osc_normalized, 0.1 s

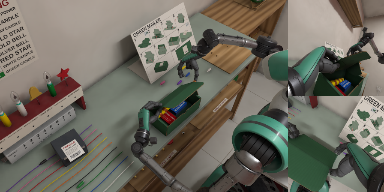R 497 -6 185, -33 24 -91, 94 8 -32, 62, tips 15 8 124, 23 85 125, 6 85 125, -10 40 66, -22 39 59. L 491 204 145, -4 -98 -20, -77 16 -62, 0, tips 16 -43 124, 22 -57 125, 5 -57 122, -11 -57 120, -27 -57 109. Base. Camera 9 809 1142, 45 -46 -76, -72 -69 0

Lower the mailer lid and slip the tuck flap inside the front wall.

[0.001, 0.102, -0.005, -0.054, 0.095, 0.001, -0.29, 0.000, 0.000, 0.000, 0.000, 0.000, 0.000, 0.000, 0.000, 0.000, 0.000, 0.000, 0.000, 0.000, 0.000, 0.000, 0.000, 0.000, 0.000, 0.000, 0.000, 0.000, 1.00, 0.000, 0.000, 0.000, 0.000, 0.000, 0.000, 0.000, 0.000, 0.000, 0.000, 0.000, 0.000, 0.000, 0.000, 0.000, 0.000, 0.000, 0.000]
